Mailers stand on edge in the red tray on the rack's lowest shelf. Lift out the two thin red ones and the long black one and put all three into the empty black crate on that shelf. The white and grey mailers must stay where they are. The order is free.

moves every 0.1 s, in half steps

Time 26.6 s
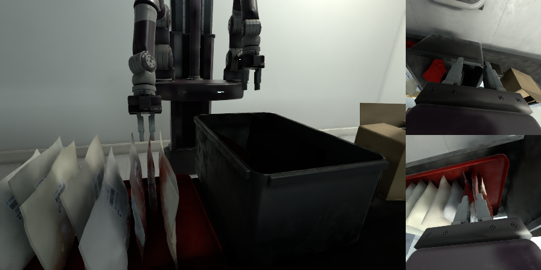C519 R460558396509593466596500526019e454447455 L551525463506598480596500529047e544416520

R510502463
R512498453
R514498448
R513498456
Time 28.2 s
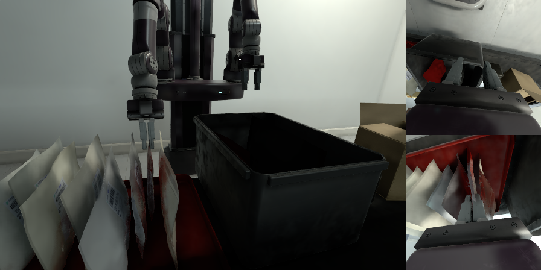C519 R464559382509593465597500526008e456449443 L551525463506598480596500529047e544416520

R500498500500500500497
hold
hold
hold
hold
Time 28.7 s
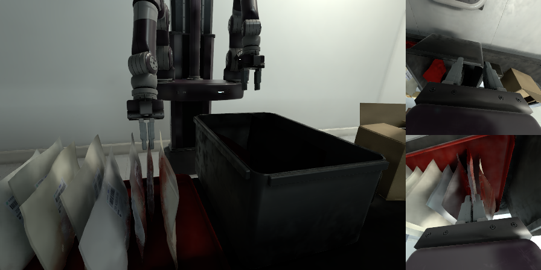C519 R464559382509593465597500526008e456449443 L551525463506598480596500529047e544416520

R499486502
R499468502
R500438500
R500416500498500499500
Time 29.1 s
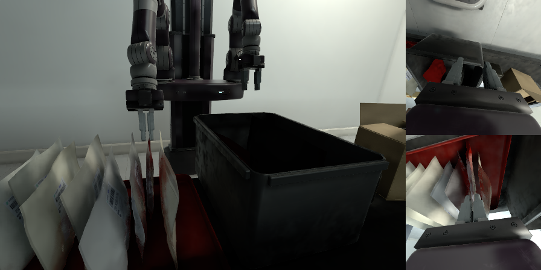C519 R464550382509593465597500526009e456445446 L551525463506598480596500529047e544416520

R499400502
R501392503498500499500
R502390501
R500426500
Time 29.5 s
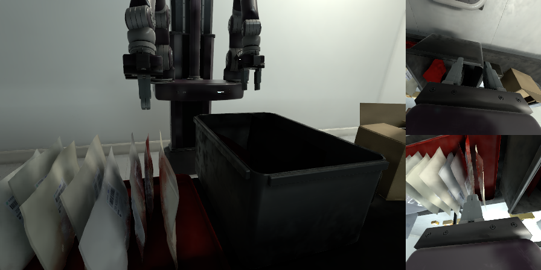C519 R464528382510592463597500526000e456433456 L551525463506598480596500529047e544416520

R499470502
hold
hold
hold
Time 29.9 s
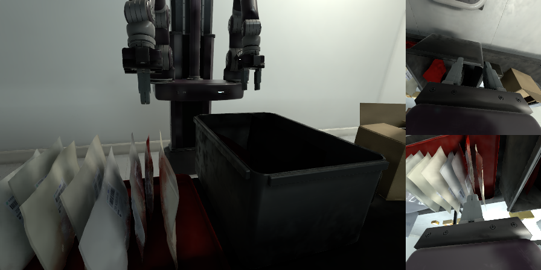C519 R464527382510593464597500526000e455431458 L551525463506598480596500529047e544416520

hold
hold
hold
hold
